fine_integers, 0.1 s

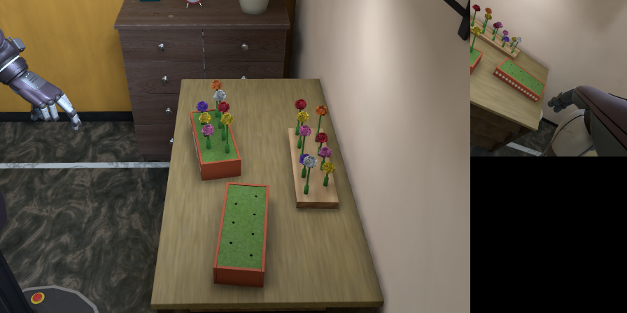R 299 119 383, 0 0 -100, 100 0 0, 81, tips 13 -11 103, 20 89 104, 5 90 105, -9 33 60, -18 32 53. Base. Camera 871 -547 965, -20 73 -65, 97 26 0
29859,11902,38294,-22203,-22212,-15,8060,1265,-1054,10323,1979,8890,10431,522,8961,10529,-862,3312,5966,-1801,3228,5313,0,0,0

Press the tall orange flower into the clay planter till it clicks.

29854,11839,38297,-22203,-22211,-25,8060,1252,-1034,10329,1987,8897,10429,480,8961,10529,-862,3312,5780,-1701,3213,5174,0,0,0
